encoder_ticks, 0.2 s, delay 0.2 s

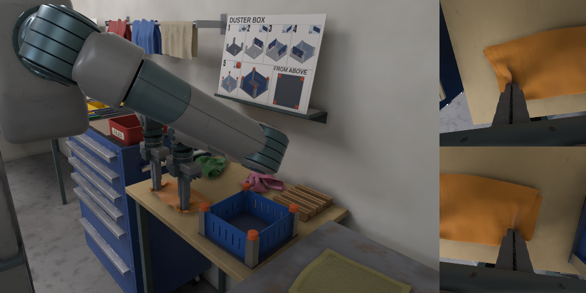R joints 59 20 -99 114 55 -85 91, 403 -22 865, 0 0 -100, 12 -99 0, 2. L joints 62 38 -106 125 -128 78 -78, 383 152 865, 0 0 -100, 13 -99 0, 2. Torso joints 877. Base. Camera -32 -847 1428, 54 77 -36, 82 -57 1
2716,2275,918,3347,2670,1078,3085,2,2753,2479,841,3473,586,2932,1163,2,877,0,0,2048

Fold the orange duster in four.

2717,2284,918,3350,2670,1081,3080,18,2753,2490,839,3477,584,2927,1157,18,876,0,0,2048
